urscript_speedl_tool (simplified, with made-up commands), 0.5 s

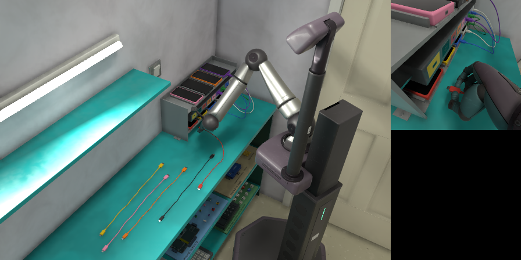R 46 1306 1566, -42 87 26, 52 0 85, 2, tips 18 34 106, 18 58 108, 6 45 63, -10 43 56, -22 42 51. Base. Camera 2165, 1 64 77, 100 -1 0

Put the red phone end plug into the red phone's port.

speedl(in_tool([0.014, 0.002, 0.006, -0.03, 0.01, -0.01]), a=5)
rq_move(255)
set_thumb([0.000, 0.000, 0.000])
set_index([0.000, 0.000, 0.000])
set_middle([0.000, 0.000, 0.000])
set_ring([0.000, 0.000, 0.000])
set_little([0.000, 0.000, 0.000])
set_base([0.000, 0.000, 0.000])
